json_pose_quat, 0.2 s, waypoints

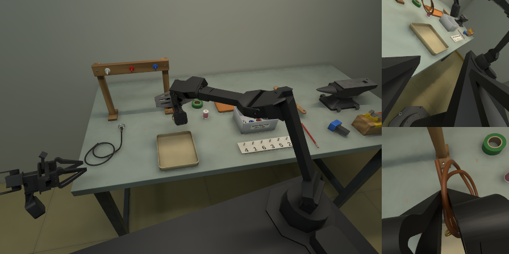R 598 -195 143, 61 -4 -79, -4 -100 2, 7. L 343 158 176, 19 -94 -29, -84 -31 44, 66. Camera -128 -27 693, 70 -24 -68, -33 -94 0
{"right": {"position": [0.598, -0.195, 0.143], "rotation": [0.018, 0.947, -0.016, 0.321], "gripper": 0.007}, "left": {"position": [0.343, 0.158, 0.176], "rotation": [0.476, 0.724, -0.348, 0.358], "gripper": 0.066}}

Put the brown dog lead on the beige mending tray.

{"right": {"position": [0.593, -0.194, 0.149], "rotation": [0.020, 0.945, -0.015, 0.325], "gripper": 0.000}, "left": {"rotation": [0.475, 0.725, -0.348, 0.357]}}
